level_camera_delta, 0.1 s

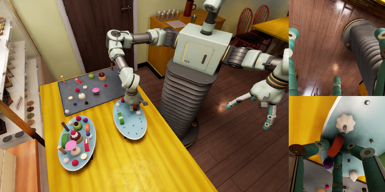R -38 684 538, 4 99 15, -91 10 -40, 17, tips 0 -25 146, 8 9 144, -10 9 144. L 450 455 351, 0 100 0, -98 0 18, 142, tips 0 82 147, 71 -41 147, -71 -41 147. Base. Camera 766, 3 74 67, 100 -4 0

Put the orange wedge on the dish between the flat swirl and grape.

R494471507499504499540t500488500i525510501m480509502 L500500500 B500500500
